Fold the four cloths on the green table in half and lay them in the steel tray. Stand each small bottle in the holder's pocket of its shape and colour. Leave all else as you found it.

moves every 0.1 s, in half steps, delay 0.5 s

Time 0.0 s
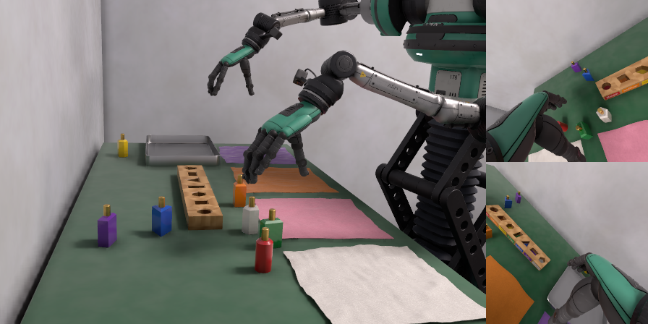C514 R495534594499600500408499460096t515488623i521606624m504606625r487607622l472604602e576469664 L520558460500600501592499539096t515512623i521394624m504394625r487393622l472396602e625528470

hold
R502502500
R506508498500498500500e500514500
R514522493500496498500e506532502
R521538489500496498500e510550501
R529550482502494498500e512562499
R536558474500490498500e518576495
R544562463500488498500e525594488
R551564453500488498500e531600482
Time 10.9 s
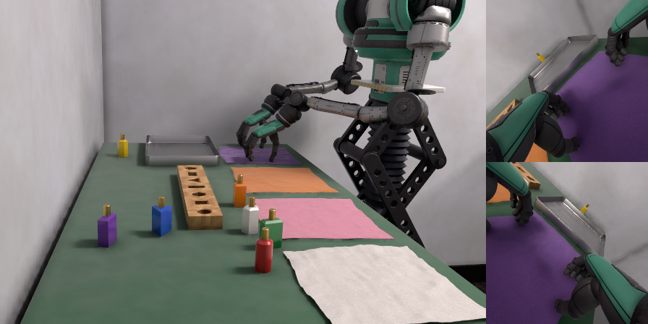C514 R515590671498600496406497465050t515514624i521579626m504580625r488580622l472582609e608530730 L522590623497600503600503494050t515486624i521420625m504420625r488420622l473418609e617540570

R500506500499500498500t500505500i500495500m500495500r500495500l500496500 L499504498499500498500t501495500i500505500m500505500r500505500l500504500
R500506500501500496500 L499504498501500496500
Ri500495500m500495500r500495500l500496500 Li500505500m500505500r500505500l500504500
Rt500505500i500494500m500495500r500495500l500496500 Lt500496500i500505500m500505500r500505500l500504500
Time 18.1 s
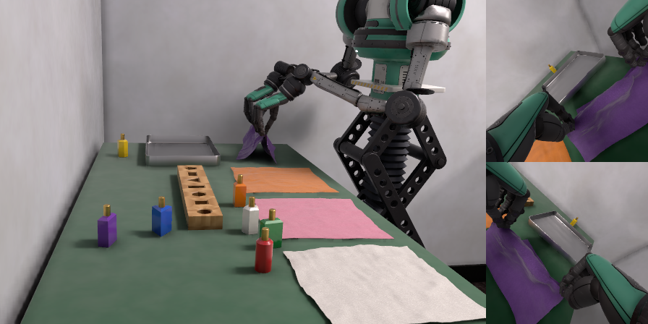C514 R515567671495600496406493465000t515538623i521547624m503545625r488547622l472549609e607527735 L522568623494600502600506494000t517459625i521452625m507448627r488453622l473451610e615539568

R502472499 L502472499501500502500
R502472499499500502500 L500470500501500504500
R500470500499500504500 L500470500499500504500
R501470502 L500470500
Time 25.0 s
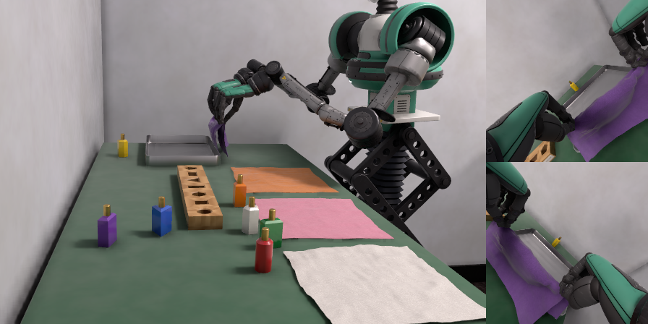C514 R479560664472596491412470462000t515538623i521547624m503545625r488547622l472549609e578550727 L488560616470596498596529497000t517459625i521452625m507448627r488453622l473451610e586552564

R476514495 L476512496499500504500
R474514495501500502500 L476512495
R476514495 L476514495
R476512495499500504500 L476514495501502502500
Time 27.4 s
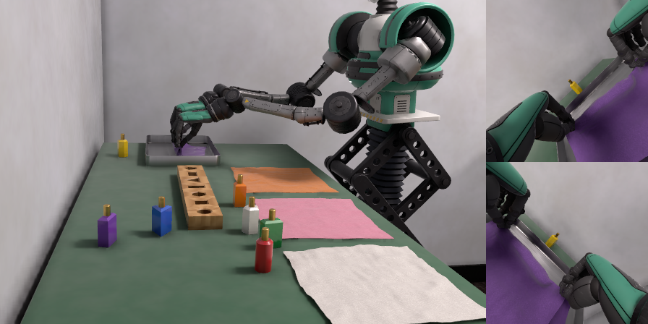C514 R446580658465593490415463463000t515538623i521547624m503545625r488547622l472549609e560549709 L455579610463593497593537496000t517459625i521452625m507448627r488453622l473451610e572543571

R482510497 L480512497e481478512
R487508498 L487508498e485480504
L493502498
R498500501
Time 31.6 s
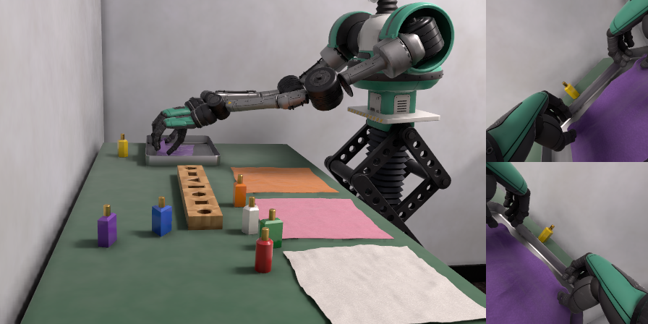C514 R434584661464593490415463463022t515528624i521565625m504566625r488566622l472568609e551542704 L443584613462593497593537497022t515472624i521435625m504434626r488434621l473432609e560529581

R532488503501508489500 L521488492501506489500
R534490503501508489500 L521490492501508489500
R534490503501508489500 L523492493502508487500
R535490505501508487500 L523490493502508487500
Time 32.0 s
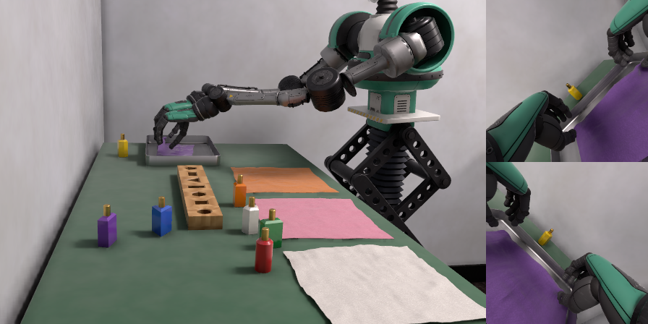C514 R437579661467594491414466463022t515528624i521565625m504566625r488566622l472568609e552542706 L446579612466594497594534496022t515471624i521435625m504434626r488434621l473432609e560528575

R533490505501506487500 L521492492501506489500
R528492502502504491500 L517492495500506492500
R519496501502504493500 L513494496500504494500
R510498499
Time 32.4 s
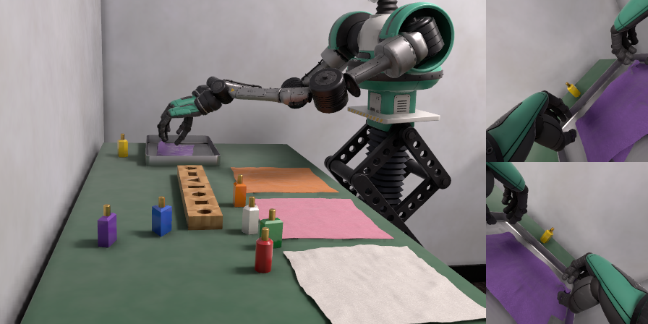C514 R444576662474596493409473467022t515528624i521565625m504566625r488566622l472568609e555544708 L450576611473596499596527492022t515471624i521435625m504434626r488434621l473432609e561529568

R504498499
hold
hold
R502506501499498496500r500498500l500498500 L502506499501496496500m500501500r500501500l500502500
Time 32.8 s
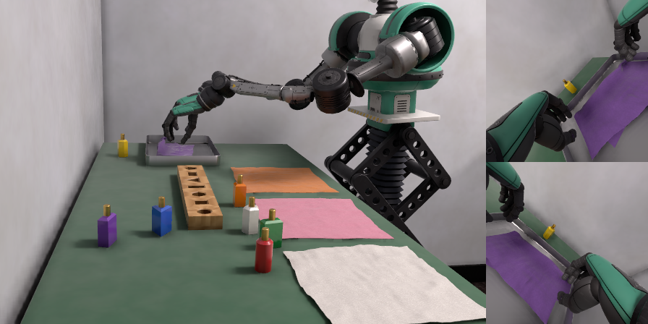C514 R451575663481598495406481472022t515528624i521565625m504566625r488566622l472568609e557546710 L455575609481598501597519487022t515471624i521435625m504434626r488434621l473432609e562528564

R504512501500496494500t500505499i500497500m500499500 L504512501502490493500t500496499i500502499m500502499
R507520502501496489500t500502500i500499500m500498500r500499500 L505520503503484489500t500499500i500501500m500502500
R509526502502494487500t500505499i500497499 L505526505502480487500t500496499i500502499m500501499
R511528501502492485500t500499500i500501500 L505528505502478487500t501492498i500504499m500502499
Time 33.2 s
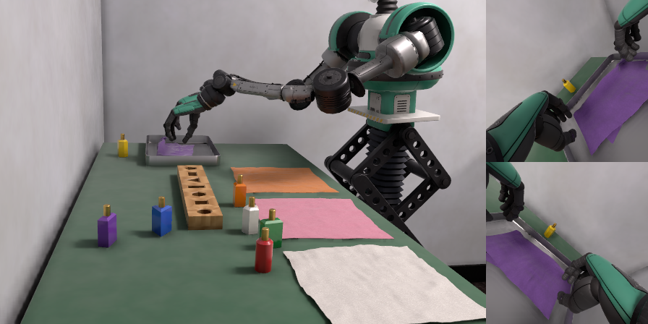C514 R452574663483598496406482472022t515528624i521565625m504566625r488566622l472568609e558546710 L456574609482598502597518486022t515471624i521435625m504434626r488434621l473432609e562528563

R511528501502492485500i500501500 L507528504502480487500t501488497i500507499m500503499
R509524502501494487500t500498501 L507526502502482487500i500505499
R508522500500496492500 L504522501501486489500t499508502i500496501m500499501
R506520500501498496500 L502518501501492496500t499511503
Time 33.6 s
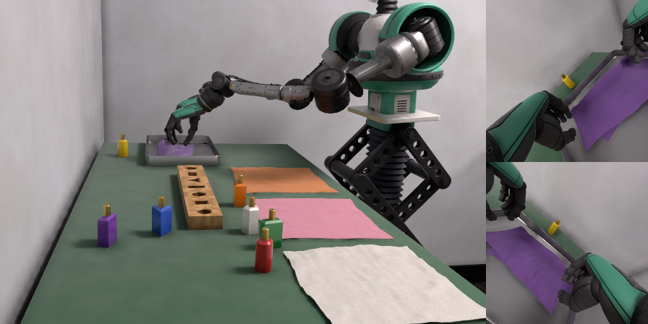C514 R454578663489599496405488470018t515531624i521564625m504564625r488564622l472566609e557546710 L457578610488599502599512495019t515470624i521436625m504436625r488435621l472434609e562528566

R502520501 L502518501
R500516500 L502518499m500499500
R502514499 L500516500
R500512500 L500512500
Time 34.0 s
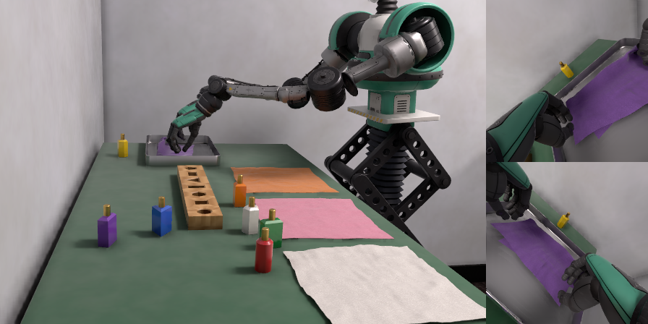C514 R456584663499600496406498465019t515530624i521564625m504564625r488565622l472566609e555544710 L459584610498600503600502509004t516459621i521442624m504439624r488435621l472434609e560528572

R500510500 L501508502
L500504500
hold
Rm500501500 L500500500
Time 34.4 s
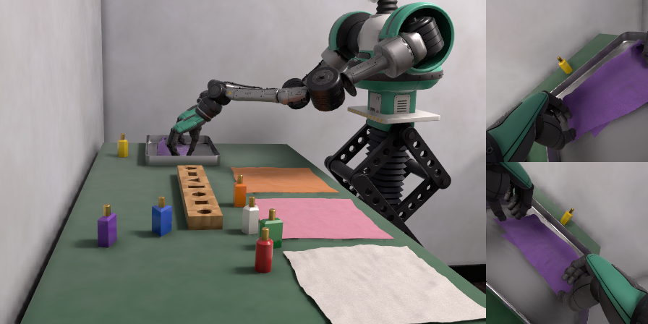C514 R457588663500600497407499464019t515530625i521564625m504564625r488565622l472566609e556545709 L459588610499600503599501512019t515470624i521436625m504436625r488435621l472434609e560528575

hold
hold
R502504501499500504500t500499500m500501501 L500502500
R502502501498500509500
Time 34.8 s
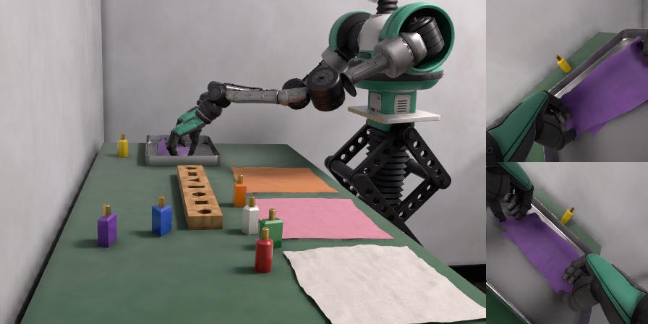C514 R457589663500600497407499464019t515530625i521564625m504563625r488565622l472566609e556545709 L459589610499600503599501512019t515470624i521436625m504436625r488435621l472434609e560528576

L500502500
Rt500499500
Rm500499500
hold
hold
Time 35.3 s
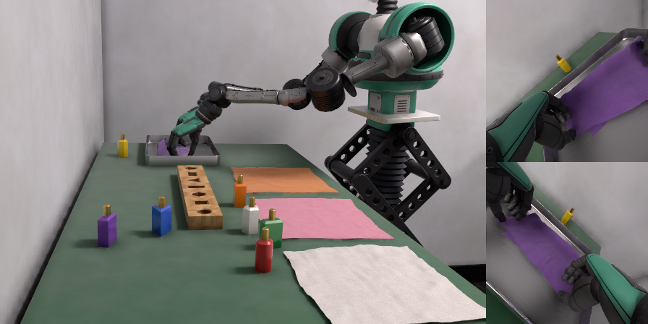C514 R457589663498600496407497464019t515530624i521564625m504564625r488565622l472566609e556545709 L459590611499600503599501512019t515470624i521436625m504436625r488435621l472434609e560528575

Rt500503500i500497500m500495499r500495500l500496500 Lt500497500i500503500m500503500r500503500l500503500
Rt500504500i500496500m500494499r500494500 Lt500496500i500504500m500505500r500504500l500504500
Rt500504500i500496500r500494500l501495500 Lt500496500i500504500r500504500l500504500
Rt500504500i500495500m500496500r500494500l501495500 Lt500496500i500504500m500505500r500504500l500504500
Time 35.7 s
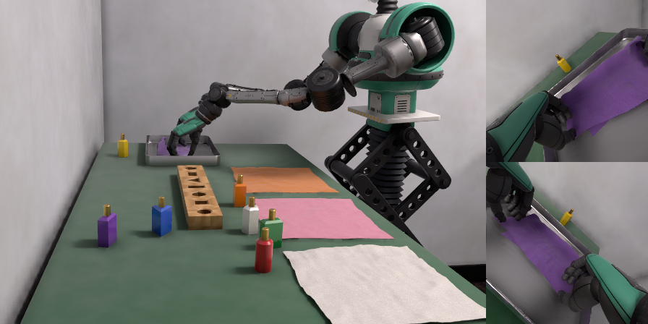C514 R457589663496600496407495464019t515530624i521564625m504564626r488565622l472566609e557546710 L459590610499600503599501512019t515470624i521436625m504436625r488435621l472434609e560528576

Rt500503500i500496500m500496500r500494500 Lt500496500i500504500m500505500r500504500l500504500
Rt500503500i500495500m500496500r500494500l500496500 Li500504500m500505500r500504500l500504500
Rt500504500i500495500m500496500r500494499l500496500 Lt500496500i500504500m500505500r500505500l500504500
Ri500495500m500496500r500494499l500496500 Lt500496500i500505500m500505500r500504500l500504500
Rt500504500i500495500m500496500r500495500l500496500 Lt500496500i500505500m500505500r500505500l500504500
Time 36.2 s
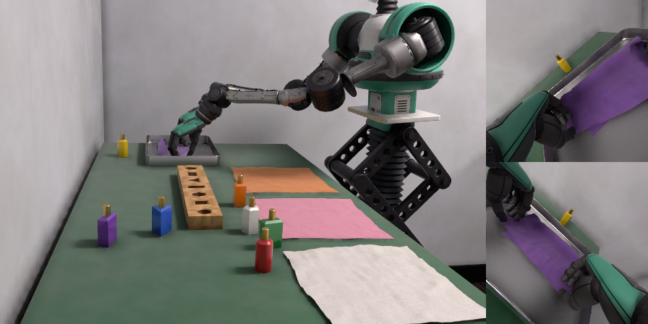C514 R457589663496600496407495464011t515534624i521561625m504558625r488559622l472562609e557546710 L459590611499600503599501512012t515467624i521439625m504440625r488439621l472437609e560528576

Rt500504500i500495499m500495500l500496500 Lt500495500i500505500m500506500r500505500l500505500
Rt500504500i500494498m500495500l500495500 Lt500495500i500505499m500505500r500505500l500505500
Rt500505500i500495499 Lt500494500i500505499r500505500l500505500
Rt500506500 Lt500493499
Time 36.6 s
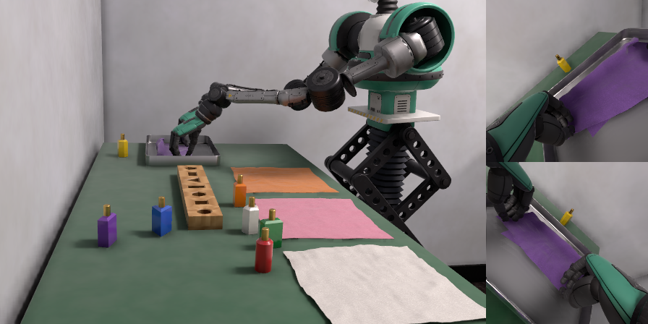C514 R457589663496600496407495464002t515538624i521555625m504554625r488552622l472557609e558546710 L459590611499600503599501512003t515463624i521444625m504446625r488444621l472442609e560528576

Rt500507499 Lt501487496i499506498m501504498
Rt501512495i499493497m500496498 Lt503473488i498515494m501508496
Rt503528488i498484493m501492496 Lt505461478i497522489m502512493
Rt505540479i497477489m502489494 Lt506461477i499524488
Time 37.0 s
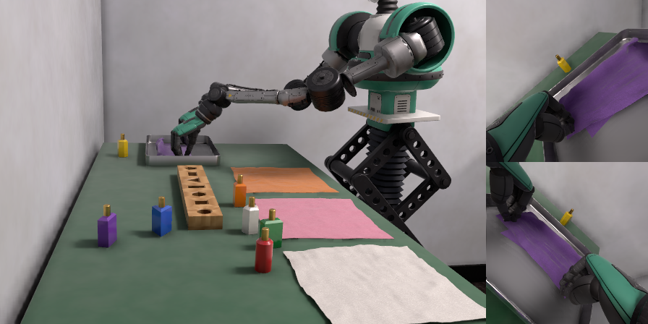C514 R457589663496600496407495464000t515540625i521551625m504549625r488547622l472551609e558546710 L459589611499600503599501512000t515460625i521449626m504452626r488450622l472448609e560528576

Rt506541478i498475488m502489494
Lt506467479i497524488
R500502500
hold
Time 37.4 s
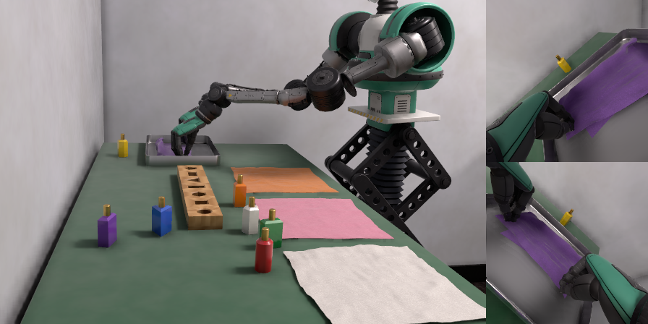C514 R457589663496600496407495464000t515542625i522551626m504548626r488547622l472549609e558546710 L459589611499600503599501512000t515457625i520449626m504453626r488453622l472451609e560528576

Lt506468480
hold
hold
hold
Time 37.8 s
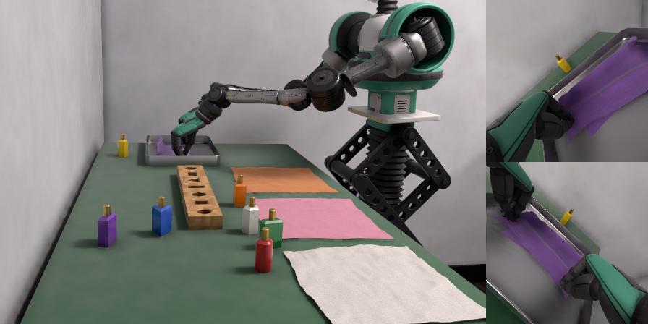C514 R457589663496600496407495464000t514548624i522551626m503546625r488547622l472549609e558546710 L459590610499600503599501512000t514452623i522448626m503456624r488453622l472451609e560529575

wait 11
R500500500 L500500500
L498498501
R500498500 L498496501
R500494500 L500494500
R500492500 L500492500
R500488500 L500490500
R500484500 L500484500
R500482500 L502482499t501505501i499501499m501493501r500496500l500497500
R500480500t501495501i499500500m501505501r500504500l500504500 L502480499t500506501i499500500l501496500
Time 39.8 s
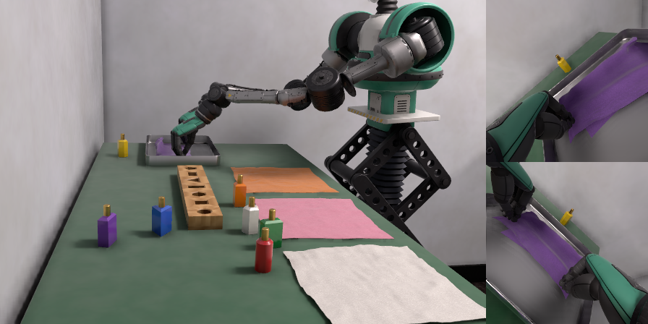C514 R457589663497600496407495464000t514548624i522551626m503546625r488547622l472549609e558546710 L459589611499600503599501512000t514451623i522449626m503456624r488453622l472451609e560528576

R500478500t501494500m501505500 L500480500i500501500
R500480500t500495500i500499500 L500480500t500493496i499508497m500498500l500498500
R500484500 L500484500t499497498i500506498m499498501
R500490500t500502498i500497499m500500501 L500490500t499499499i500503499m499497502
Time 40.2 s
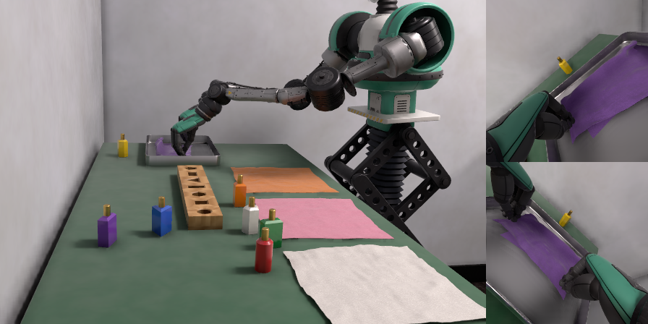C514 R457586663496600496407495465000t514548624i522551626m503546625r488547622l472549609e557546710 L459587611499600503599501512000t514452623i522448626m503456624r488453622l472451609e560528575

Rt500504498m500499500 Lt499500499
hold
hold
Rt501505499
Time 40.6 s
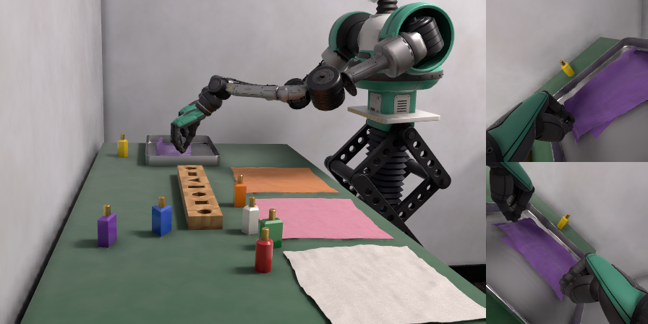C514 R457582663496600496407495464000t514542624i522552626m504550625r488550622l472553609e557545711 L459583611499600503599501512000t515454623i522448626m504453623r488450622l473447609e560528573

hold
Rt501504499
Rt500503499
hold
Lm500501500
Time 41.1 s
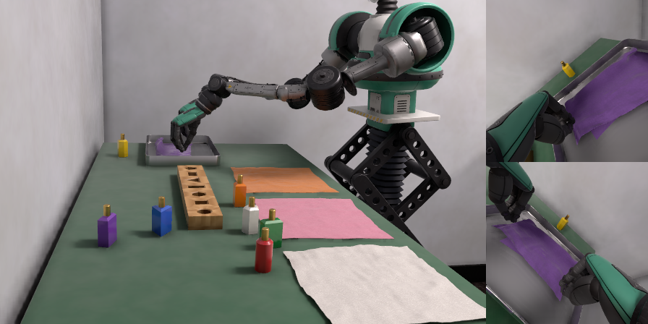C514 R457581663496600496407495465000t514542624i522550626m504550625r488551622l472553609e556545711 L459582611499600503599501512000t514457622i523450626m503450625r488449622l472447609e560527573

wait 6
Li500499500
Ri501500500 Lt500498499
hold
hold
hold
Ri499500500
hold
hold
hold
Rt501504499
hold
hold
hold
hold
hold
Lm501500500
hold
hold
hold
hold
Lt499498499
hold
hold
hold
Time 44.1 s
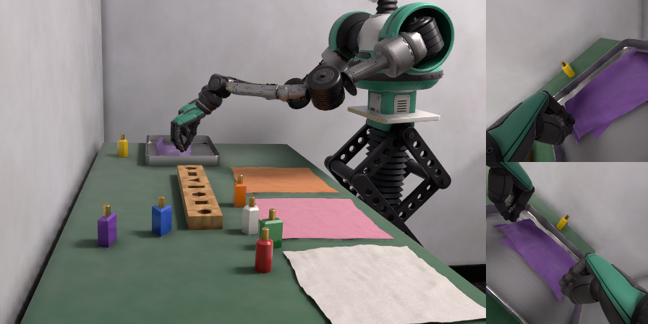C514 R457581663496600496407495465000t514543624i522551626m504550625r488551622l472553609e556545711 L459582611499600503599501511000t514458622i522450625m504451625r488449622l472447609e560527573

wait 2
Li501497501
R498500499t501500499i500502500m500502500r500503500l500502501 L498500501t499501500i501494502m500497500r499497500l500497501
R495502497t500490500i501510501m500512501r500508500l499510501 L494502500t499512501i502486503m499489501r500491500l497489502
R491504496t500480500i501518501m499516500r500520501l500518501 L492502500t499524501i501477501m500479501r500480501l499483501
R486504496t501479500i500521501m500518500r500521500l500515500 L489504499t500524501i501478501m500477501r500478500l501481499
R484506494i499516499m500513499r500514499 L487504499499500502500t501515500i499484499m500485499l502486499
R484506494499500502500t501494501i498508498l501507499 L488506501i498493498m500493499l501492499
R486506496m501503500 L488506501t501501500i498499498e491484513
R486506496 L488504501501500502500e490482509
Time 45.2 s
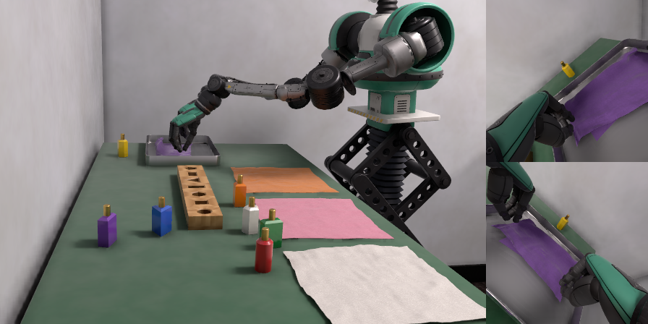C514 R456582663497600496407495465003t514538624i522554627m504557626r488556622l472559610e556545710 L458582611499600503599501511007t513464623i524442628m504444626r487444622l471440610e559527574

R488506495 L490504501t501499501e495488510
R491508498 L494508500i500501500e497492511
R496510499 L496510499e496492509
R498510499 L498512499t501499500i499501499e498494507
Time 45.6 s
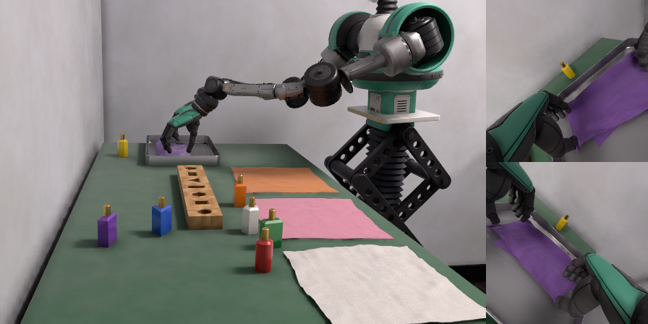C514 R453583662496600496407495465038t515520624i521573626m503573625r488573621l472574610e554544708 L455584611498600503599502511045t514483623i522423627m504425625r487424622l472423609e558525577

R500510500 L500512500e500496506
R500510500 L500510500t500499500e500496506
R500512500 L500512500e500496506
R500510500 L500512500e500498506
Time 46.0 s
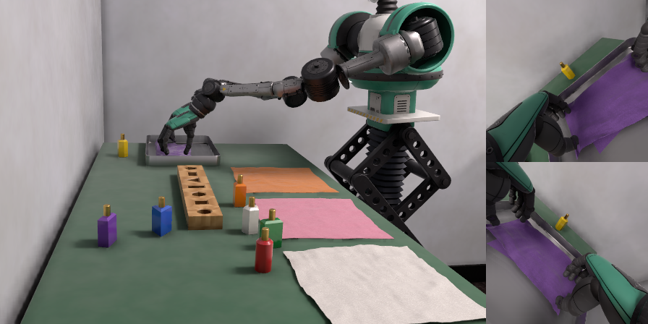C514 R450585661496600495407494465038t515520625i521573626m504573625r488574621l473576609e552543705 L453586611497600503599502511044t515483624i522424626m504425625r487424622l472423609e556522580

R500508500 L500510500e499498504
R502506499 L500508500e499496504
Le501496504
Rt500500499
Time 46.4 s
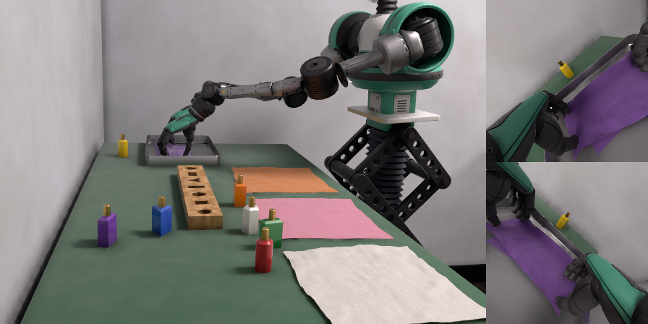C514 R450588661496600496407494465038t515520625i521573626m504573625r488574621l473576609e552543705 L453588611497600503599502512042t515482624i521425625m504425625r487424622l472423609e556521581

R500506500
hold
Rt501503500i500497500m500497500r500498500l500498500 Lt501498500i500502500m500503500r500503500l500503500
R500504500501500496500t501504501i500495500m500495500r500496500l500495500 Lt500496500i500504500m500505500r500505500l500505500
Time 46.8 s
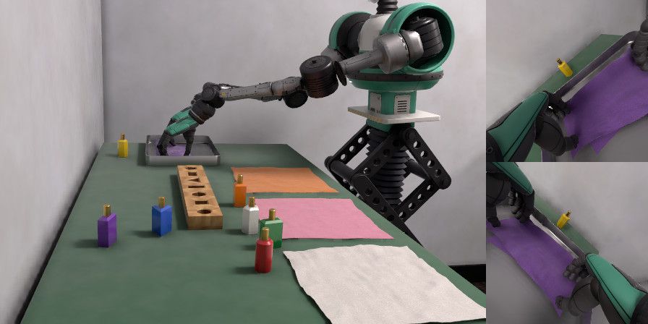C514 R450588661495600496407494465038t515520625i521573626m504573625r488574621l473576609e552543705 L453590611497600503599503512042t515481624i521425625m504425625r487424622l472423609e556520582

R498504501502500493500i500495500m500495500r500496500 Lm500505500r500505500l500505500
Rt500504500i500494500m500495500r500496500l500495500 Lt500496500i500504500m500505500r500505500l500505500
Rt500505500i500494500m500495500r500496500l500495500 Lt500496500i500504500m500505500r500505500l500505500
Rt500505500i500494500m500495500r500496500l500495500 Li500504500m500505500r500505500l501505500
Rt500504500i500494500m500495500r500496500l500495500 Lt500496500i500504500m500505500r500505500l501505500
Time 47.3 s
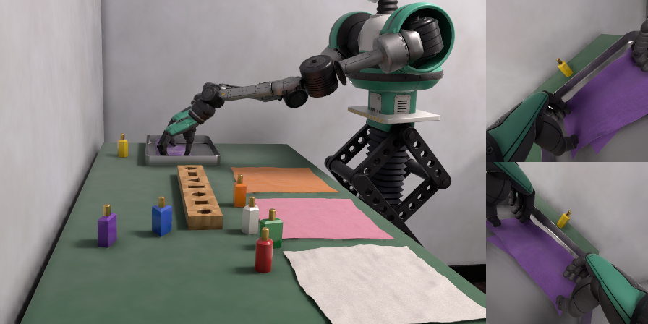C514 R450589661496600496407495465036t515521624i521572626m504572625r488573621l473575609e552543705 L453590611497600503599502512040t515481624i521426625m504426625r487426622l472424609e556520583

Rt500505500i500494500m500495500r500496500l500495500 Lt501496500i500504500m500505500r500505500l500505500
Ri500494500m500495500r500496500l500495500 Li500504500m500505500r500505500l500505500
Rt500505500i500494500m500495500r500496500l500495500 Lt500496500i500504500m500505500r500505500l500505500
Rt500505500i500494500m500495500r500496500l500495500 Lt500496500i500504500m500505500r500505500l500505500
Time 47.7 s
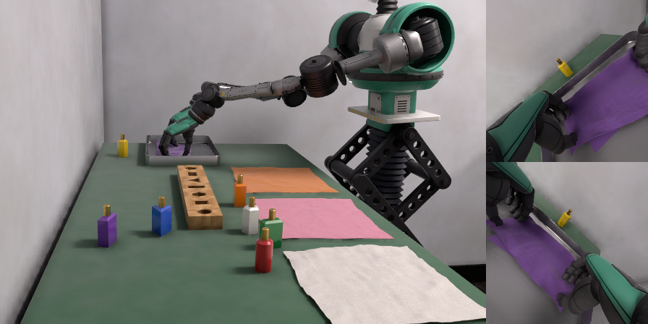C514 R450589661499600496407497464022t515527624i521564626m504564625r488567621l473567609e551542704 L453590611497600503599502512029t514476624i521432625m504434625r487433622l472432609e556520583

Rt500505500i500493500m500495500r500496500l500495500 Lt500496500i500504500m500505500r500505500l500505500
Rt500506500i500493499m500495500r500496500l500495500 Lt500496500i500504500m500505500r500505500l500505500
Rt500506500i500493499m500495500r500496500l500494500 Lt500496500i500504500m500505500r500505500l500505500
Rt500507500m500495500r500496500l500494500 Lt500496500i500504500m500505500r500505500l500505500
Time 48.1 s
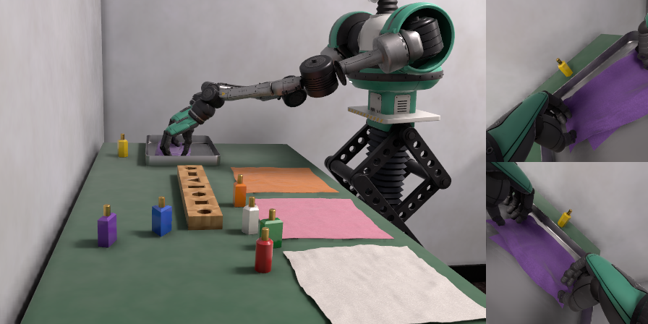C514 R450589661498600496407497464011t515531625i521557626m504558625r488562621l472561609e551542704 L453590611497600503599502512019t515472624i521436625m504440625r487439622l472438609e556520583

Rt500505499i500496499m500495500r500496500l501494500 Lt500496500i500504500m500506499r500505500l500505500
Rt501512497i500496499m500497499r500493500 Lt500495500i500505500m500506499r500506500l500505500
Rt502527489i499488495m500493496r500493500 Lt500494500i500505500m500505500
Rt504540480i498481490m501490493 Lt500493499i500507499
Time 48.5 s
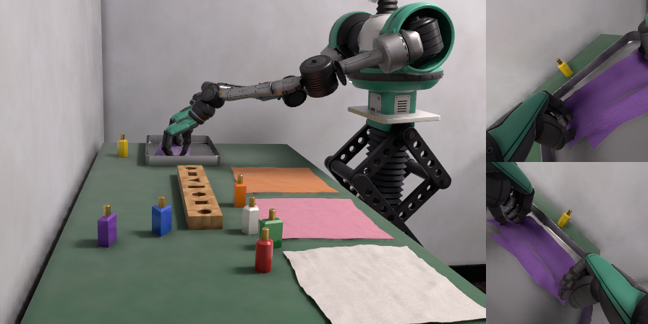C514 R450589661498600496407497464003t515534625i521551626m504553626r488557621l472555609e551542704 L453590611497600503599502512011t515468624i521441625m504445626r487445622l472443609e556520583

Rt505543477i497478489m501488493 Lt501493500i500508499
Lt501497499
Lt501495499i500502499m500502499
Lt502479493i499510496m501506497
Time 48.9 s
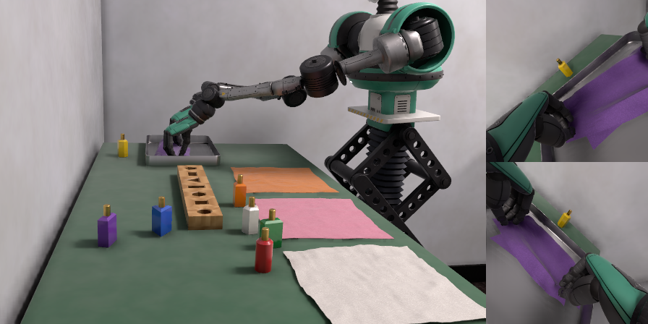C514 R450588661498600496407497464000t515536626i521549625m504551626r487551622l473549610e551542704 L453590611497600503599503512004t515466625i521444626m504451625r487451622l472450609e556520583

Lt504466484i498517492m501509494
Lt505461478i498520490m502511493
L500500500t506466480
R501504502 L500498500e497490497
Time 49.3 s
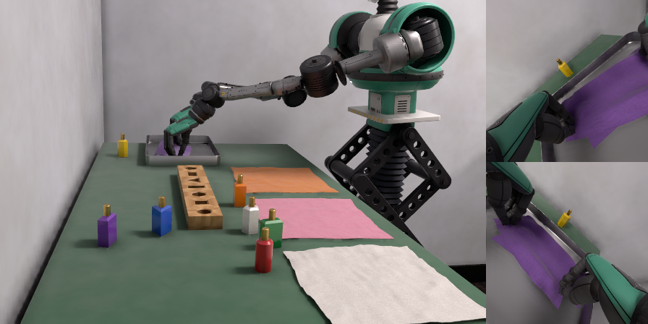C514 R450588661498600496407497464000t516538625i521551626m507552626r488547621l473548609e551542704 L453589611497600503599503512000t515464625i521449626m504452626r487453622l472451609e556520583

R501502502 L499496498i498522489e495490495
R501500502 Le497492497
R502500501 L500496500
R502496501 L500492500
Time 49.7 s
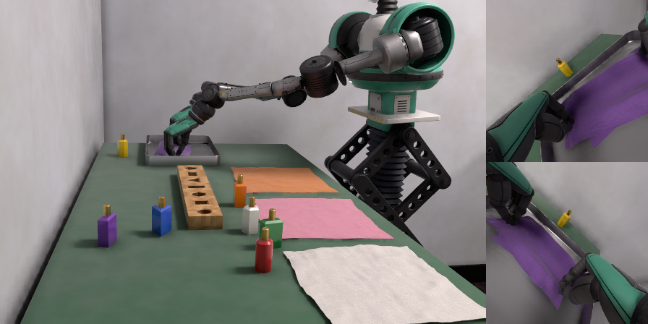C514 R450588661498600496407497464000t516538625i521550626m507552626r488547621l473548609e551542704 L453590611497600503599503512000t513454622i521449625m503455624r487453622l472451609e556520583

R501492502 L500490500
R500488500 L499488498
R499484498 L500484500t506471482m502507496
R500480500 L500480500
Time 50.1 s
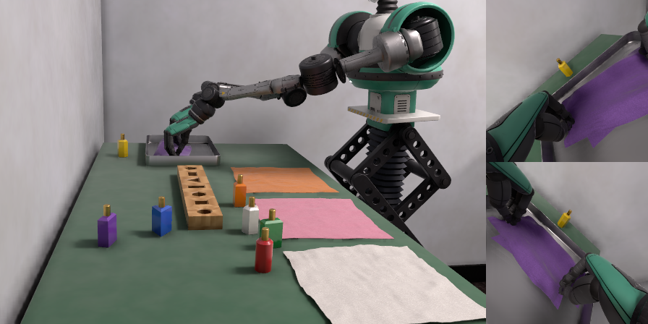C514 R450588661499600496407497464000t516538625i521551626m507552626r488547621l473548609e551542704 L453589611497600503599502512000t514453622i522450625m503456624r487453622l472451609e555519582

R500480500 L501480502
R500482500 L500482500
R500482500 L502484499t502498500i499506498m501496501r500496500l500496500
R500486500 L502488499
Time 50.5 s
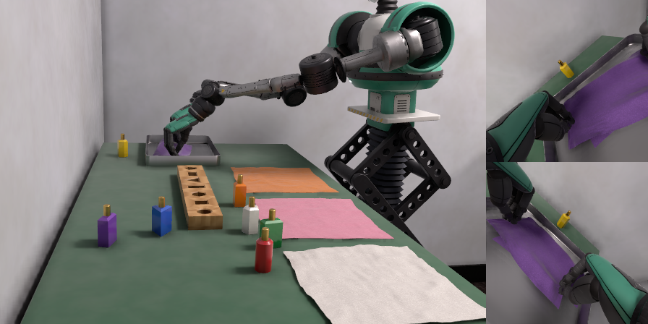C514 R450587661499600497407498464000t516538625i521551626m507552626r488547621l473548609e551542704 L453587611497600503599502512000t514451622i522449626m503457623r487453622l472451609e555518581

L500494500t501500500i499505498m500495501
R500498500 Lt500498498i499507497m499497501
L501498502m499497501
Lt500500499i499506498m499496502
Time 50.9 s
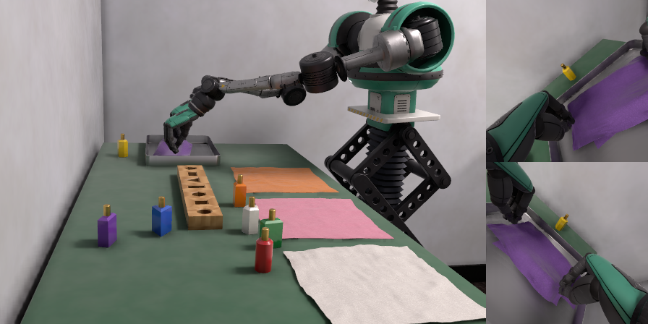C514 R450583661499600496407497465000t516538625i521551626m507552626r488547621l473548609e551541705 L453583611497600503599502512000t514451622i522449626m504456623r487453622l472451609e555517578

Lt500504500i499503499m499495502
L500500500t499505501i500502500m499494503r500499500l500499500
L499502502500504500500t499513502i501493501m499489503r500491501l499492501
L499502504500510500500t499523502i501482501m498481503r500483501l498483501
